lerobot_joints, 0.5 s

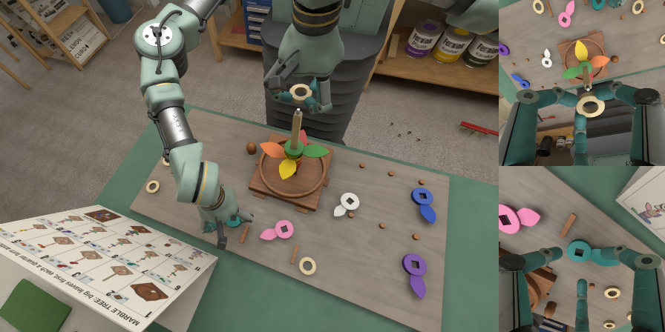R joints 88 11 -107 57 -105 90 -76, 609 -83 67, -5 4 -100, 6 -100 -4, 64, tips 0 -40 142, 35 20 142, -34 20 142. L joints 108 19 -79 105 -114 126 -30, 413 37 329, 0 1 -100, 25 -97 -1, 32, tips 0 30 133, 13 -7 127, -23 -15 133. Torso joints 408. Base. Camera 734 94 684, -40 -25 -88, -37 92 -10
{"right_j1.pos": 88.5, "right_j2.pos": 11.4, "right_j3.pos": -106.6, "right_j4.pos": 57.0, "right_j5.pos": -104.8, "right_j6.pos": 89.9, "right_j7.pos": -76.1, "right_grip.pos": 45, "right_thumb_x.pos": 0.0, "right_thumb_y.pos": -40.4, "right_thumb_z.pos": 141.7, "right_index_x.pos": 34.7, "right_index_y.pos": 19.7, "right_index_z.pos": 141.5, "right_middle_x.pos": -34.2, "right_middle_y.pos": 20.2, "right_middle_z.pos": 142.0, "left_j1.pos": 107.7, "left_j2.pos": 18.9, "left_j3.pos": -79.5, "left_j4.pos": 105.4, "left_j5.pos": -114.0, "left_j6.pos": 126.0, "left_j7.pos": -29.8, "left_grip.pos": 23, "left_thumb_x.pos": 0.0, "left_thumb_y.pos": 29.6, "left_thumb_z.pos": 132.5, "left_index_x.pos": 13.1, "left_index_y.pos": -7.5, "left_index_z.pos": 127.5, "left_middle_x.pos": -22.7, "left_middle_y.pos": -15.4, "left_middle_z.pos": 132.7, "t1.pos": 408.4, "forward.pos": 0.0, "left.pos": 0.0, "turn_left.pos": 0.0}

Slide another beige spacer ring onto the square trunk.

{"right_j1.pos": 87.8, "right_j2.pos": 9.9, "right_j3.pos": -108.1, "right_j4.pos": 55.7, "right_j5.pos": -107.1, "right_j6.pos": 87.6, "right_j7.pos": -77.2, "right_grip.pos": 45, "right_thumb_x.pos": 0.0, "right_thumb_y.pos": -40.4, "right_thumb_z.pos": 141.8, "right_index_x.pos": 34.7, "right_index_y.pos": 19.6, "right_index_z.pos": 141.6, "right_middle_x.pos": -34.1, "right_middle_y.pos": 20.1, "right_middle_z.pos": 142.1, "left_j1.pos": 106.9, "left_j2.pos": 18.9, "left_j3.pos": -78.5, "left_j4.pos": 105.5, "left_j5.pos": -115.2, "left_j6.pos": 127.2, "left_j7.pos": -30.2, "left_grip.pos": 12, "left_thumb_x.pos": 0.0, "left_thumb_y.pos": 22.0, "left_thumb_z.pos": 128.8, "left_index_x.pos": 12.9, "left_index_y.pos": -7.3, "left_index_z.pos": 127.3, "left_middle_x.pos": -15.7, "left_middle_y.pos": -2.4, "left_middle_z.pos": 126.7, "t1.pos": 408.0, "forward.pos": 0.0, "left.pos": 0.1, "turn_left.pos": 0.0}
